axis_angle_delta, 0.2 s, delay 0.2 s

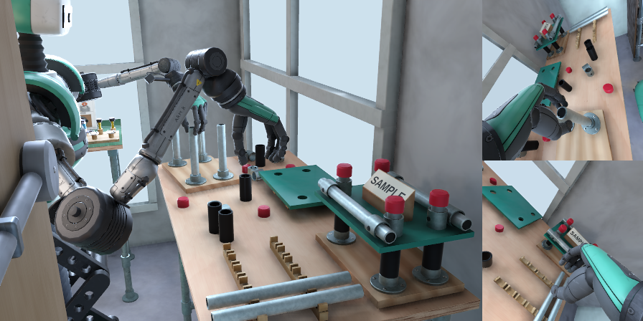R 461 -348 283, 0 0 -100, 99 16 0, 44, tips 15 18 125, 21 77 126, 3 76 126, -13 77 122, -28 79 109. L 437 237 200, 0 1 -100, -54 84 1, 28, tips 16 -26 124, 24 -69 125, 6 -70 125, -10 -40 64, -21 -39 58. Base. Camera 183 -1182 566, 27 91 -32, 96 -29 -3

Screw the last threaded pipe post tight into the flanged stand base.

right position: 0.1 -0.1 -0.1; gripper: 4.4; thumb: 0.0 0.0 0.0; index: 0.0 0.1 0.0; ring: 0.0 0.0 0.0; little: 0.0 0.0 0.0
left position: 0.0 -0.3 0.0; rotation: 0.00 -0.01 1.00 49.4; gripper: 2.7; thumb: -0.1 -0.3 0.0; index: 0.0 0.2 0.0; middle: 0.0 0.4 0.0; ring: 0.0 0.0 0.2; little: 0.0 0.0 0.1
base: 0.0 0.0 0.0
